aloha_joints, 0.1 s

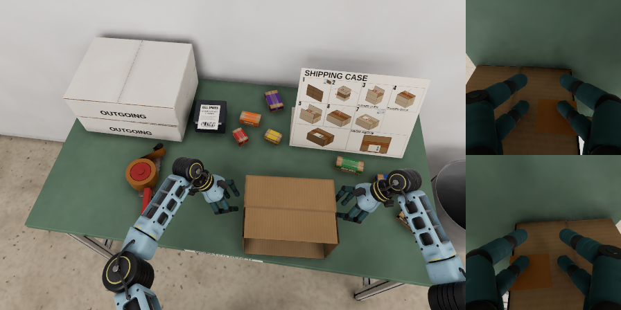R joints 60 34 -48 67 -92 92 25, 568 -171 86, -6 52 -85, -100 0 7, 35, tips 19 -26 131, 19 26 131, -19 25 131, -19 -26 131. L joints 69 41 -67 68 -78 83 24, 564 183 86, -6 -52 -85, 100 1 -7, 35, tips 19 25 131, 19 -26 131, -19 -26 131, -19 25 131. Torso joints 610. Base. Camera 172 120 1062, 50 6 -86, 8 -100 -2
[1.209, 0.717, -1.161, 1.195, -1.354, 1.451, 0.424, 0.31, 0.019, 0.025, 0.131, 0.019, -0.026, 0.131, -0.019, -0.026, 0.131, -0.019, 0.025, 0.131, 1.049, 0.590, -0.835, 1.168, -1.605, 1.600, 0.437, 0.31, 0.019, -0.026, 0.131, 0.019, 0.026, 0.131, -0.019, 0.025, 0.131, -0.019, -0.026, 0.131, 0.610, 0.000, 0.000, 0.000]

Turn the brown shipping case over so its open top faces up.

[1.058, 0.978, -1.123, 1.649, -1.537, 1.015, 0.423, 0.31, 0.019, 0.025, 0.131, 0.019, -0.026, 0.131, -0.019, -0.025, 0.131, -0.019, 0.025, 0.131, 0.814, 0.822, -0.760, 1.629, -1.731, 1.210, 0.418, 0.31, 0.019, -0.025, 0.132, 0.019, 0.026, 0.131, -0.019, 0.025, 0.131, -0.019, -0.025, 0.132, 0.610, 0.000, 0.000, 0.000]
